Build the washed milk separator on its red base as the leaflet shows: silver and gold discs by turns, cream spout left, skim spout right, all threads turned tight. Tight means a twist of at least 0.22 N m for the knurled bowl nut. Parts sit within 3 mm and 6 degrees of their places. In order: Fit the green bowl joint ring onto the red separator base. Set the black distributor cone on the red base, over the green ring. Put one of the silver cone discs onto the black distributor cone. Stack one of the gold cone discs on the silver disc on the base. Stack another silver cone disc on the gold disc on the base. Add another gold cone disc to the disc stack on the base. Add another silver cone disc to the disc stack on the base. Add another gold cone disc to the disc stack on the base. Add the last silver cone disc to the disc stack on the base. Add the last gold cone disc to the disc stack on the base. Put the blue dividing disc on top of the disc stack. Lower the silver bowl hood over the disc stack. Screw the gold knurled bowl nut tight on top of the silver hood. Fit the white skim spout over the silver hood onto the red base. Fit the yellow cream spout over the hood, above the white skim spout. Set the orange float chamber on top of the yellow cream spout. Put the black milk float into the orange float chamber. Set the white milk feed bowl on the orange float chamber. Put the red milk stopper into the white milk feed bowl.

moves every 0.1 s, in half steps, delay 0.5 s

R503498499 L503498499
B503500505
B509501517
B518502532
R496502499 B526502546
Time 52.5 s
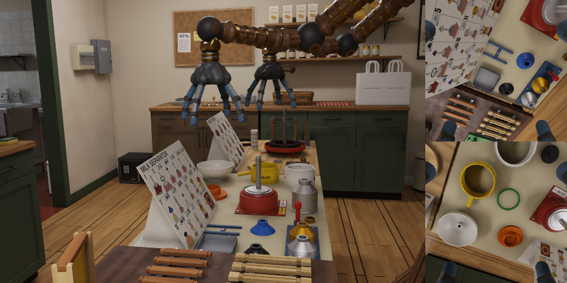C511 R560553699500600500449500414195t500390679i609500679m500609679r391500679e656490740 L497550587500600500551500586196t500610679i610500679m500390679r390500679e590485635

L494504498 B531503555
B533504559
B532504558
B529503553
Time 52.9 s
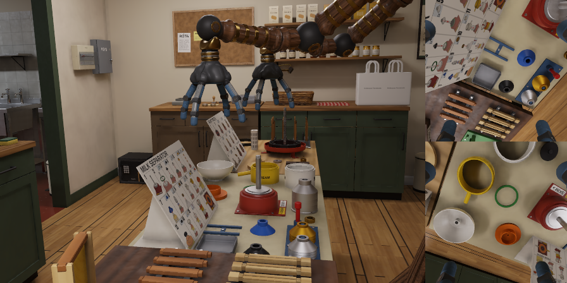C511 R553552694500600500454500411195t500390679i609500679m500609679r391500679e646490739 L496549579500600500546500589196t500610679i610500679m500390679r390500679e585485630

B523503542
B515502528
B506500512
hold
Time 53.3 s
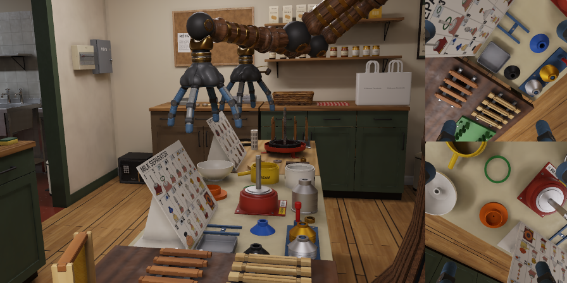C511 R526553672501600500470500405195t500390679i609500679m500609679r391500679e612490732 L490551549501600500530500595196t500610679i610500679m500390679r390500679e571485615

hold
hold
hold
hold
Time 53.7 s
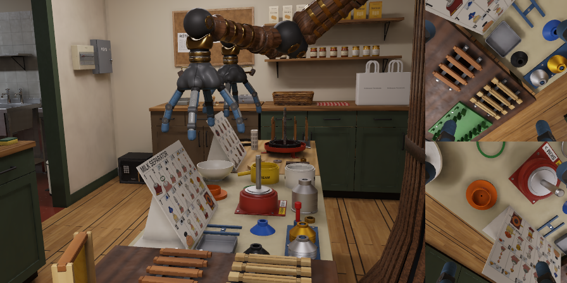C511 R516553658501600501479501402195t500390679i609500679m500609679r391500679e596490727 L490550532500600501521499598196t500610679i610500679m500390679r390500679e565485607

hold
hold
hold
hold
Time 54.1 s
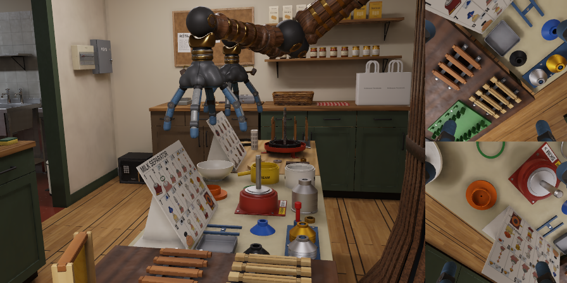C511 R517552659500600500479500402195t500390679i609500679m500609679r391500679e596490727 L491550533500600500522500598196t500610679i610500679m500390679r390500679e565485607

hold
hold
L497498501
L496496501499502502500
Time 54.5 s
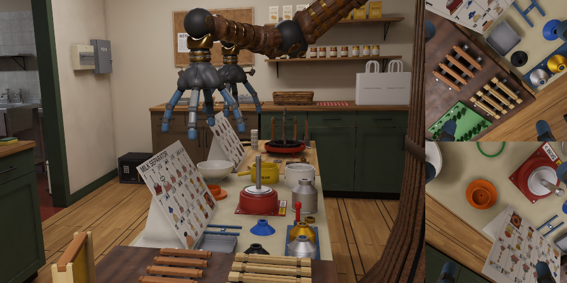C511 R516553659500600500479500402195t500390679i609500679m500609679r391500679e596490727 L491550533500600500522500598196t500610679i610500679m500390679r390500679e565485607

L496494501497504501500e500504494
L495492502497506503500e503508492
L490490503497506503500e502508490
L488490504497508503500e502508490
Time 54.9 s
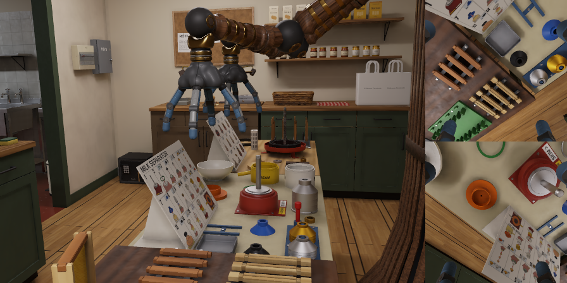C511 R516553659500600500479500402195t500390679i609500679m500609679r391500679e596490727 L491550533500600500522500598196t500610679i610500679m500390679r390500679e565485607

L485490505497510503500e502510488
L482490508496510505500e504512489
L481490512496512505500e506512489
L482490515496514505500e507514488
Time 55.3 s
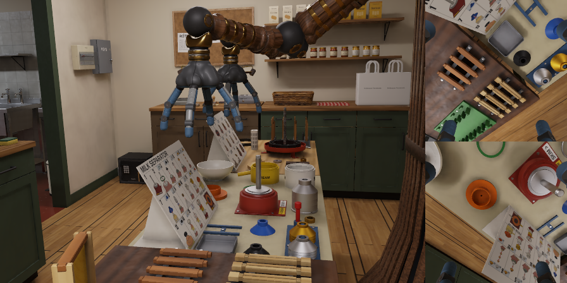C511 R516553659500600500479500402195t500390679i609500679m500609679r391500679e596490727 L489549533499600498525502597196t500610679i610500679m500390679r390500679e565486606

L481488517496516505500e507516488
L480488520495516507500e509518486
L478492526495518507500e511518487
L478494530494520504500e512518485
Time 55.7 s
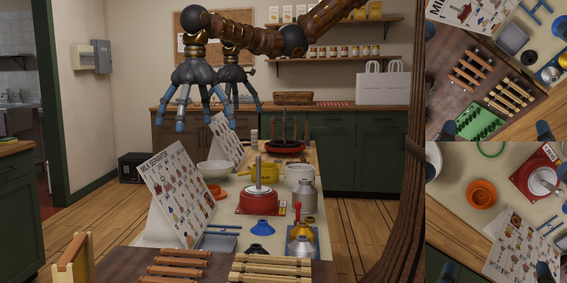C511 R516553659500600500479500402195t500390679i609500679m500609679r391500679e596490727 L484547535496600495533506594196t500610679i610500679m500390679r390500679e567490604

L481496536494522504500e511520483
L480494537496524505500e512520483
L481494540496526505500e511520481
L481494542496528505500e509518480
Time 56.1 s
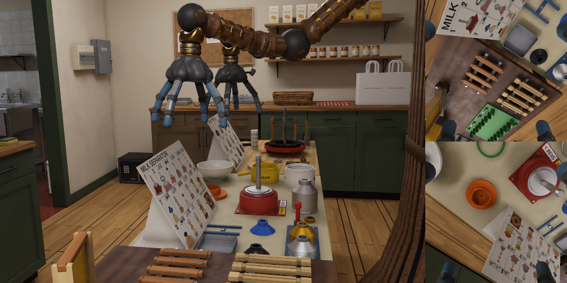C511 R516552659500600500479500402195t500390679i609500679m500609679r391500679e596490727 L478545539491599492545511589196t500610679i610500679m500390679r390500679e570494602

L481494542498530506500e508516477
L484492543499532504500e507516475
L485492546499534504500e507514475
L489494549501536504500e507514475
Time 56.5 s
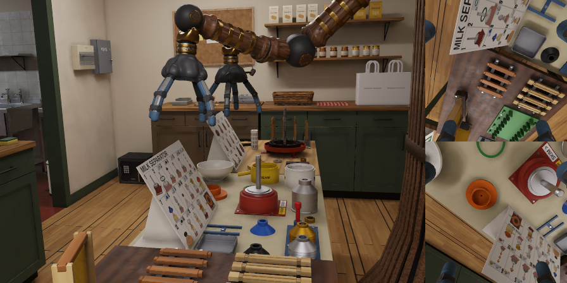C511 R516553659500600500479500402195t500390679i609500679m500609679r391500679e596490727 L473544547487599490560516579196t500610679i610500679m500390679r390500679e574499599

L490494550501536504500e506514472
L491492542501536504500e503512467
L492488529501536504500e497508463
L494486517503536503500e492504459
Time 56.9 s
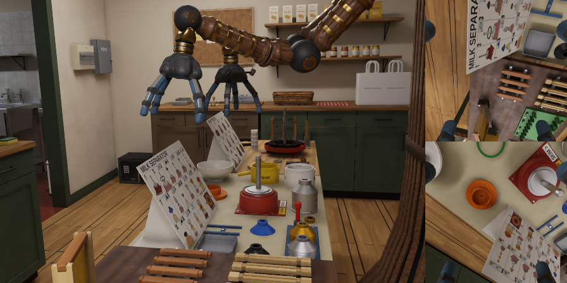C511 R516553659500600500479500402195t500390679i609500679m500609679r391500679e596490727 L469543557483598491576519562196t500610679i610500679m500390679r390500679e577504594

L495486509504534501500e489500455
L496486505504532501500e489500454
L501488504504534501500e492500452
L507492505504534501500e494500453
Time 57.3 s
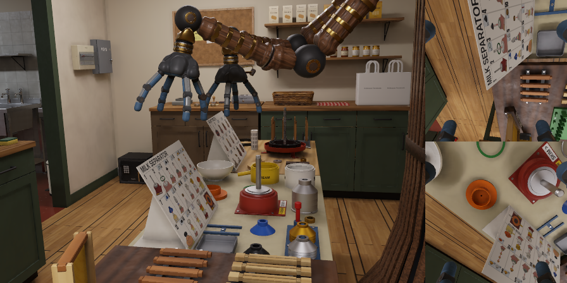C511 R516553659500600500479500402195t500390679i609500679m500609679r391500679e596490727 L466541566478597495590522538196t500610679i610500679m500390679r390500679e579507587

L512498507503534499500e496500454
L515504505503536499500e496502454
L516506497503536499500e497502454
L513506488502536501500e498500452
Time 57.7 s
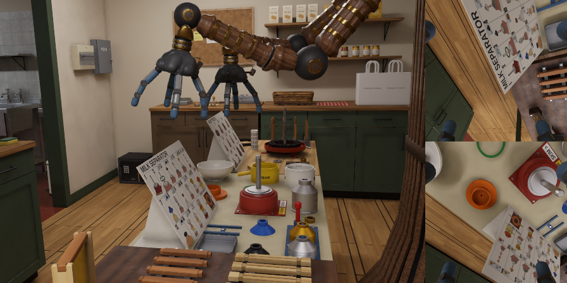C511 R516553659500600500479500402195t500390679i609500679m500609679r391500679e596490727 L465539569477597502597522514196t500610679i610500679m500390679r390500679e578508577

L508504477499536504500e500498453
L505506468498536506500e502498454
L505506463499534508500e503498452
L505508462499534508500e504500453
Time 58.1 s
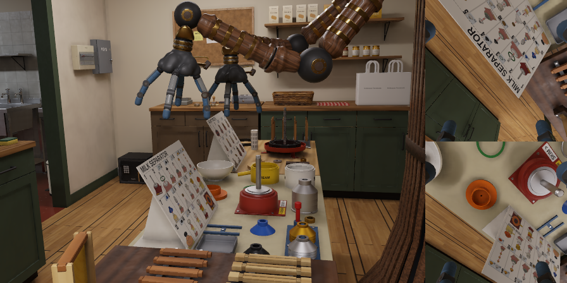C511 R516553659500600500479500402195t500390679i609500679m500609679r391500679e596490727 L467540570479597508597521491196t500610679i610500679m500390679r390500679e579510569

L505510462497534508500e506500455
L509512463497534508500e508500456
L513512464497534508500e511500457
L515512465497532508500e512500460
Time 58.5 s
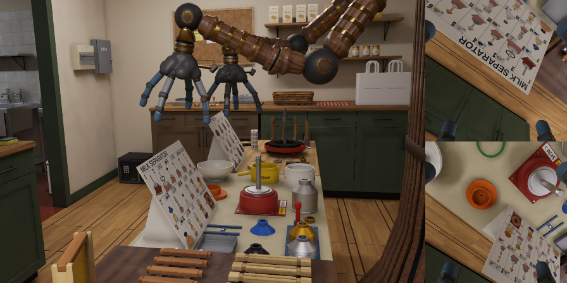C511 R516553659500600500479500402195t500390679i609500679m500609679r391500679e596490727 L468542563479597513589524461196t500610679i610500679m500390679r390500679e581511557

L514514467497532508500e512498460
L517512470497534508500e512498460
L519510471495534507500e512498462
L519506471491536507500e511496464
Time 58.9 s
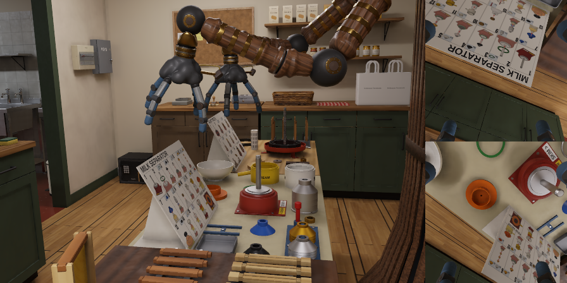C511 R516553659500600500479500402195t500390679i609500679m500609679r391500679e596490727 L469545555478596517574528439196t500610679i610500679m500390679r390500679e584512547

L520502469489540507500e507492462
L522500470485542505500e506490460
L525500471484544503500e506488460
L527500472485544501500e505488462
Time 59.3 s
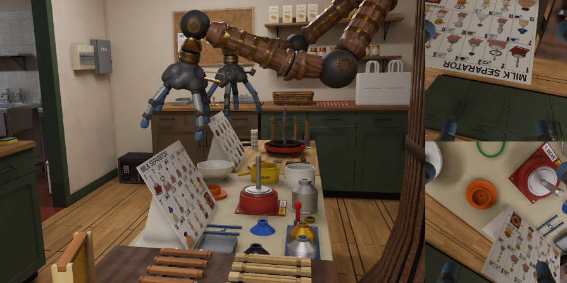C511 R516553659500600500479500402195t500390679i609500679m500609679r391500679e596490727 L472548548477595520554529421196t500610679i610500679m500390679r390500679e589512538

L529502472485542501500e507488464
L530504470485540501500e509490465
L532506471485540499500e509488465
L533508474486538497500e508488467
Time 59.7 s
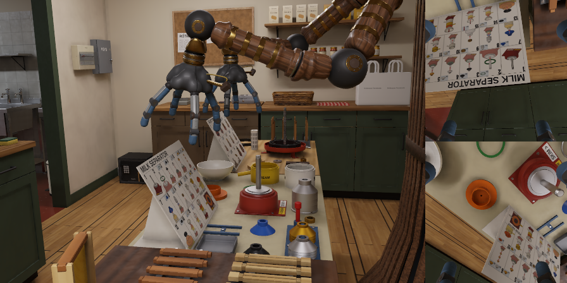C511 R516553659500600500479500402195t500390679i609500679m500609679r391500679e596490727 L477549541479596516524521405196t500610679i610500679m500390679r390500679e592512530

L532510476489536496500e509490469
L533512478491536497500e508490471
L533512478491534497500e510490472
L535510479491530495500e510490474
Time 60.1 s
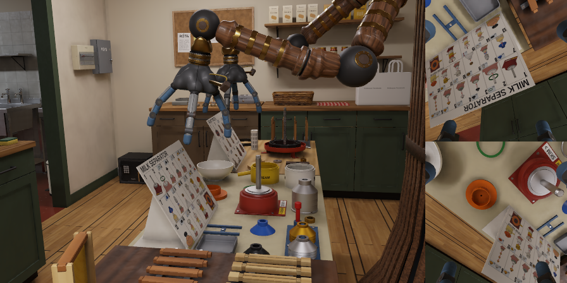C511 R516553659500600500479500402195t500390679i609500679m500609679r391500679e596490727 L483551534483598511493510401196t500610679i610500679m500390679r390500679e596510522

L535512481492528493500e509492476
L534512483494528494500e508492477
L531512484493526495500e509492480
L530510483493524495500e509492482
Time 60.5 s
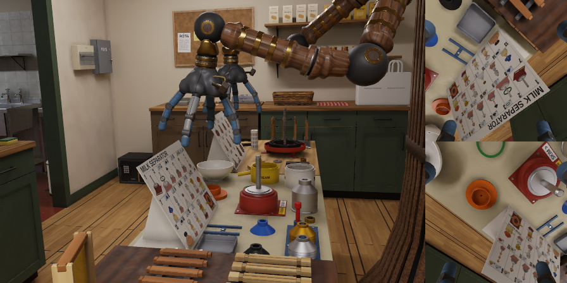C511 R516553659500600500479500402195t500390679i609500679m500609679r391500679e596490727 L489554529487599508468503405196t500610679i610500679m500390679r390500679e599510517

L529510485496522494500e506492483
L528510489498520495500e505492485
L527510491498518495500e505494487
L524508492498514495500e502494488
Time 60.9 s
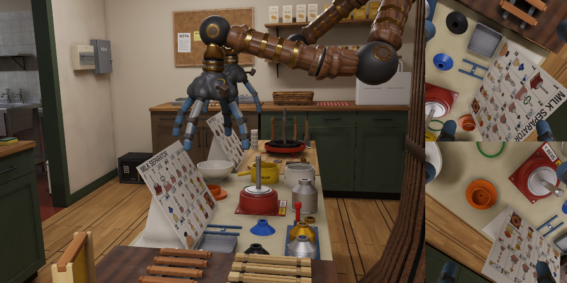C511 R516552659500600500479500402195t500390679i609500679m500609679r391500679e596490727 L497557524493600503446499416196t500610679i610500679m500390679r390500679e604509511

L520506492498512495500
L517504494497510497500
L515502495499508497500
L513502498501506498500
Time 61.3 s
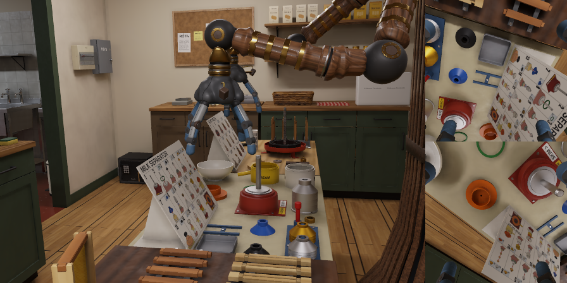C511 R516553659500600500479500402195t500390679i609500679m500609679r391500679e596490727 L502560521497600501433499425196t500610679i610500679m500390679r390500679e607508508

L509500499500506500500
hold
L504498501
hold
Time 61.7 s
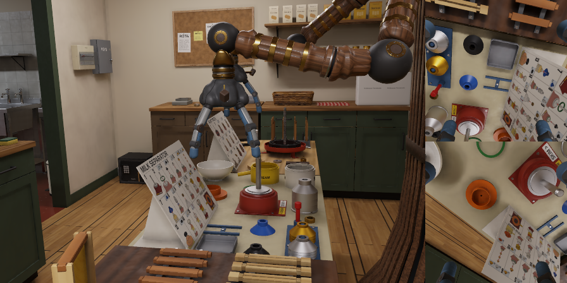C511 R516553659500600500479500402195t500390679i609500679m500609679r391500679e596490727 L506562519499600500428500431196t500610679i610500679m500390679r390500679e609508506

hold
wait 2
L504496501
L506494502
hold
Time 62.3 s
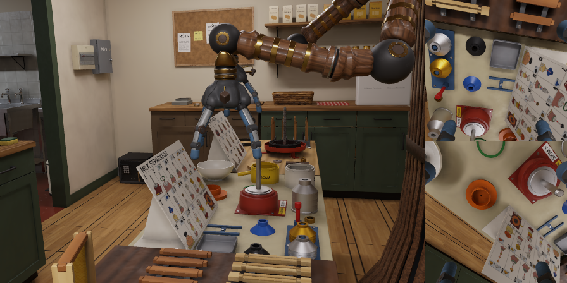C511 R516553659500600500479500402195t500390679i609500679m500609679r391500679e596490727 L507562519500600500426500433196t500610679i610500679m500390679r390500679e610508506

hold
R505510504500514500500t500501500i499500500m500499500r501500500
R506522506500530500500t500507500i494500500m500494500r506500500
R508526507500536500500t500512500i488500500m500488500r512500500
R505526508500536500500t500511500i489500500m500489500r511500500
R507526509500536500500t500508500i490500500m500490500r510500500
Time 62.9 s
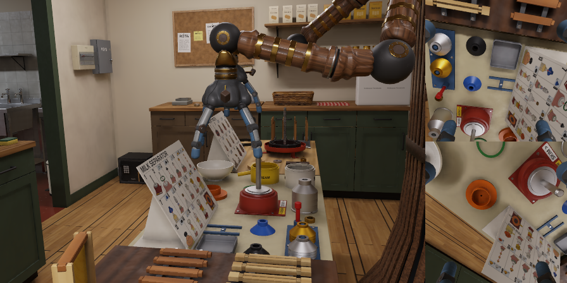C511 R516553659500600500479500402195t500390679i609500679m500609679r391500679e596490727 L507562519500600500426500433196t500610679i610500679m500390679r390500679e610508506

R508526507499536502500t500505500i496500500m500496500r504500500
R508528507501536503500t500499500i499500500m500499500r501500500
R505526508502536501500t500503501i486500501m500486501r514500501
R506526506500536500500t500498500i499500500m500499500r501500500e509512488
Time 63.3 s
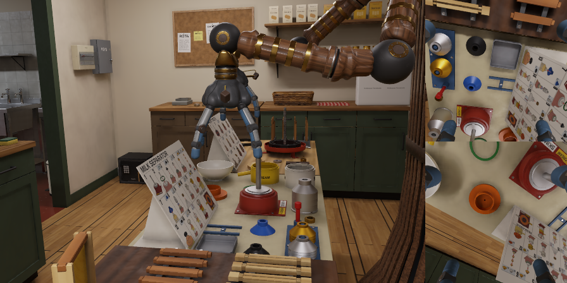C511 R517558660501600500455500411177t500402679i598500679m500598679r402500679e599494725 L507562519500600500426500433196t500610679i610500679m500390679r390500679e610508506

R506526506500534500500t500503500i497500500m500497500r503500500
R508528507500534500500t500501499i506500499m500506499r494500499
R507526509499536502500
R508526507499536502500
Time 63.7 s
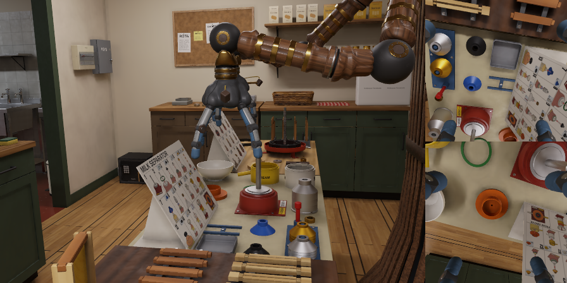C511 R518564661500600500435500424169t500405679i594500679m500594679r406500679e602499723 L507562519500600500426500433196t500610679i610500679m500390679r390500679e610508506

R506526506502536501500
R508526507502536501500
R505526508500536500500
R508528507500534500500
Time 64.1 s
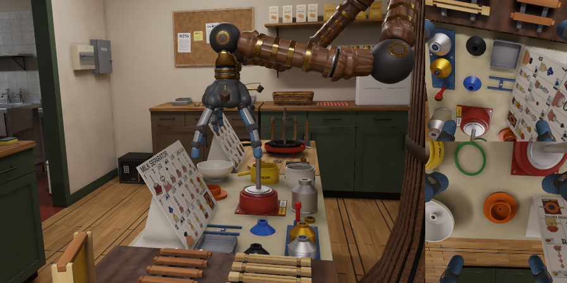C511 R519570662501600500416501445164t500408679i591500679m500591679r409500679e605502720 L507562519500600500426500433196t500610679i610500679m500390679r390500679e610508506

R506526506499534502500e508510490
R508526507499536502500
R507526509502536501500
R506526506502536501500
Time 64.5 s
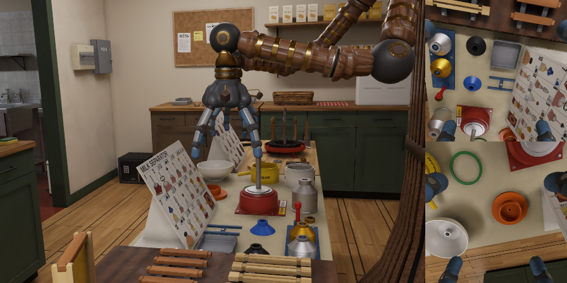C511 R520576664501600500404501471166t500407679i593500679m500593679r407500679e609507717 L507562519500600500426500433196t500610679i610500679m500390679r390500679e610508506

R505526508499536502500 L504498501
R507526509499534502500
R508526507500534500500
R508526507500536500500
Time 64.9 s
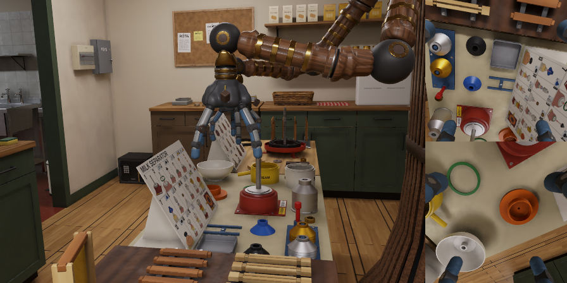C511 R520583665501600500400501501166t500407679i593500679m500593679r407500679e613511713 L507562519500600500426500433196t500610679i610500679m500390679r390500679e610508506

R505526508502536501500
R506526506501536503500e503504491
R506526506499536502500
R508526507500534500500
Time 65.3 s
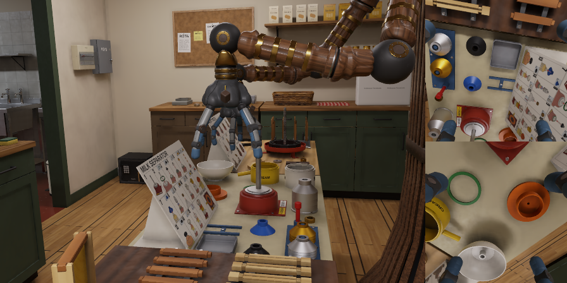C511 R521589666501600500404501528166t500407679i593500679m500593679r407500679e616514710 L507562519500600500426500433196t500610679i610500679m500390679r390500679e610508506

R508526507500534500500
R506526506499536502500
R506526506499536502500
R507526509502536501500
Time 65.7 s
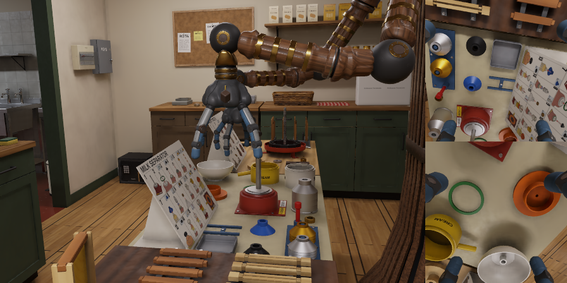C511 R522595668500600500414500551166t500407679i593500679m500593679r407500679e618515708 L507562519500600500426500433196t500610679i610500679m500390679r390500679e610508506

R507526509502534501500
R506526506499534502500
R506526506499536502500
R508526507500536500500
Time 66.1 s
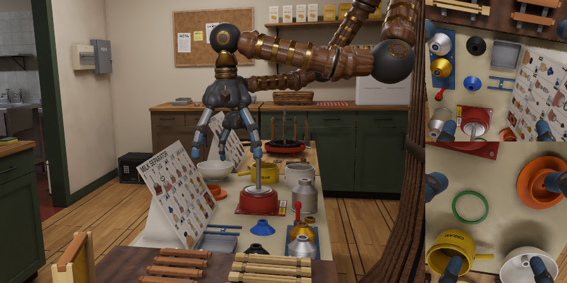C511 R523601669500600500431501573166t500407679i593500679m500593679r407500679e620517705 L507562519500600500426500433196t500610679i610500679m500390679r390500679e610508506

R508526507500536500500
R506526506501534503500e495500496
R505526508501534503500
R505526508500536500500
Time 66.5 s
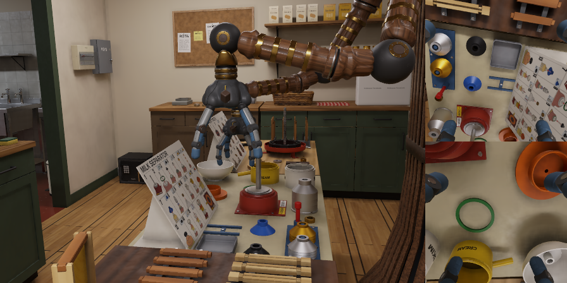C511 R524608670500600500457500590166t500407679i593500679m500593679r407500679e622519702 L507562519500600500426500433196t500610679i610500679m500390679r390500679e610508506

R508526507500536500500
R506524506499534502500
R507526509499536502500
R506526506500536500500
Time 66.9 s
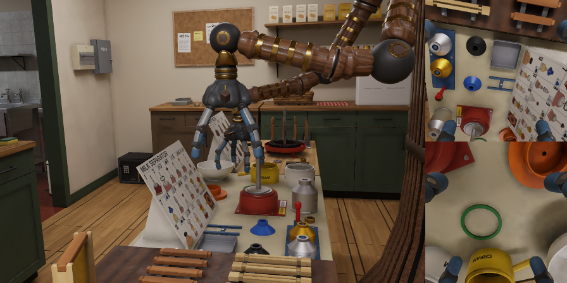C511 R524614672500600500483500599166t500407679i593500679m500593679r407500679e622519700 L507562519500600500426500433196t500610679i610500679m500390679r390500679e610508506

R506526506500534500500
R506524506502534501500
R506522506501530503500
R507512505499518502500
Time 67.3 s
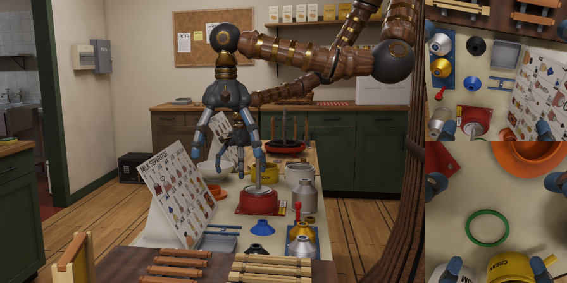C511 R525620673500600500511500599166t500407679i593500679m500593679r407500679e623520698 L507562519500600500426500433196t500610679i610500679m500390679r390500679e610508506

hold
R504498501
hold
hold
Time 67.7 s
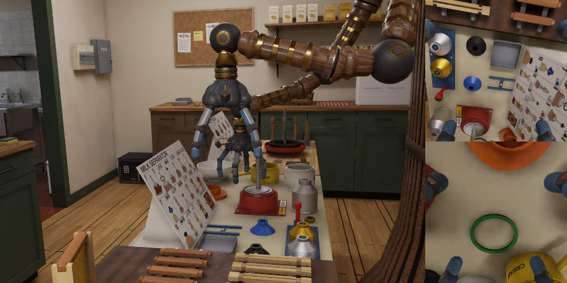C511 R526626674501600500536499593166t500407679i593500679m500593679r407500679e622520696 L507562519500600500426500433196t500610679i610500679m500390679r390500679e610508506

hold
hold
R504496501
hold
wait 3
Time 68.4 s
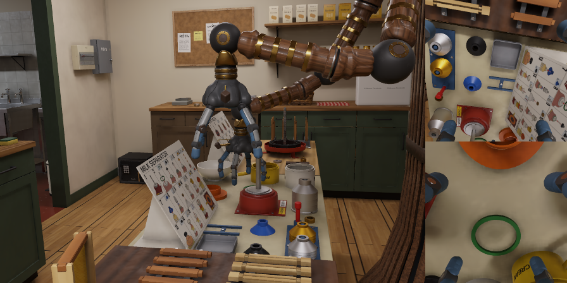C511 R526626674500600500538500592166t500407679i593500679m500593679r407500679e622520696 L507562519500600500426500433196t500610679i610500679m500390679r390500679e610508506

hold
Re494508506 L504496501e489502494
Re497518508 Le488508491
Re501524504 Le488512491
R504496501e499526502 Le486516493
Re499530502 Le486520493
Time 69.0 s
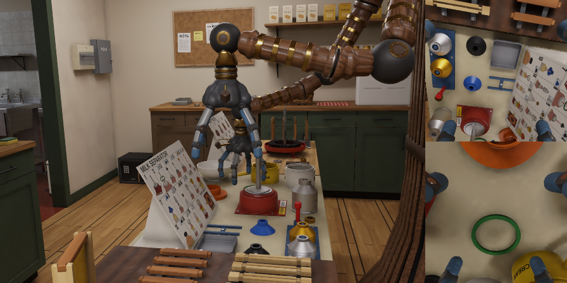C511 R527626674500600500538500592166t500407679i593500679m500593679r407500679e623520696 L507562519500600500426500433196t500610679i610500679m500390679r390500679e610508506

Re499534502 L501496503e483522494
Re499536504 Le482522491
Re499538504 Le482524491
Re499538504 L504496501e482524491
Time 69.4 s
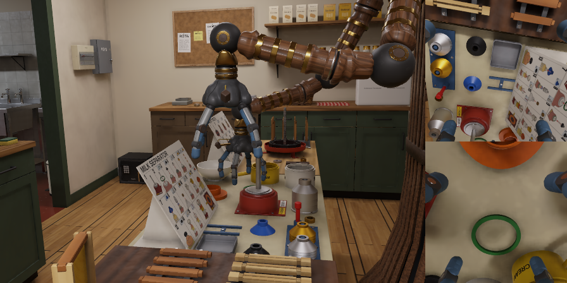C511 R527626674500600500538500592166t500407679i593500679m500593679r407500679e625526697 L507561519500600500426500433196t500610679i610500679m500390679r390500679e609511504

Re497538503 Le482524491
Re495538502 Le482524491
Re494538504 Le480524491
Re492538504 Le480524491
